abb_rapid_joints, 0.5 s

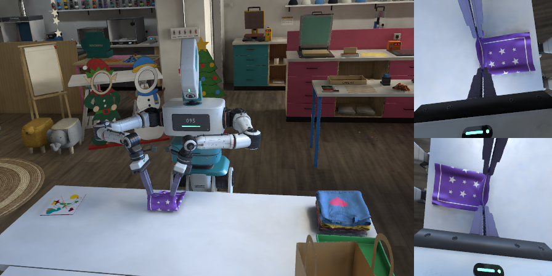R joints 90 42 -84 96 96 -81 -36, 503 -135 862, 7 26 -96, 100 0 8, 4. L joints 89 20 -84 87 92 -75 -24, 502 -24 860, 7 -34 -94, -100 -1 -7, 4. Torso joints 257. Base. Camera 2031 429 1725, -92 -17 -35, -16 99 -4
T_ROB_R: MoveAbsJ [89.6,41.9,-84.2,96.3,95.5,-80.9,-36.5], vmax, fine, tool0;
T_ROB_R: g_MoveTo 3.7;
T_ROB_L: MoveAbsJ [88.7,20.3,-84.4,87.2,92.4,-75.4,-23.9], vmax, fine, tool0;
T_ROB_L: g_MoveTo 4.1;
Set_torso [256.8];
Set_base [0.0,0.0,0.0];

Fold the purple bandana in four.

T_ROB_R: MoveAbsJ [88.9,48.2,-83.7,110.6,91.9,-78.7,-28.6], vmax, fine, tool0;
T_ROB_R: g_MoveTo 6.2;
T_ROB_L: MoveAbsJ [88.8,24.3,-85.3,101.8,86.8,-73.6,-13.6], vmax, fine, tool0;
T_ROB_L: g_MoveTo 0.0;
Set_base [0.0,-0.1,0.0];
